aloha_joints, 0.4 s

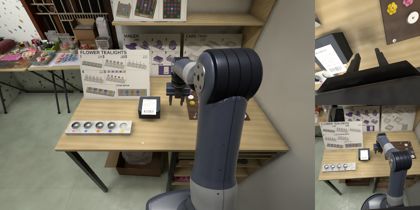R joints 1 33 78 0 66 7, 548 -9 107, 5 -1 -100, -14 -99 0, 46. Torso joints 424. Base. Head -6 45. Camera 22 145 632, 70 -7 -71, -10 -99 0
[0.015, 0.578, 1.366, -0.008, 1.147, 0.124, 0.42, 0.424, 0.000, 0.000, 0.000, -0.104, 0.787]

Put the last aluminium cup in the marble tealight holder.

[0.214, 0.669, 1.251, -0.004, 1.189, -0.069, 0.42, 0.424, 0.000, 0.000, 0.000, -0.104, 0.787]
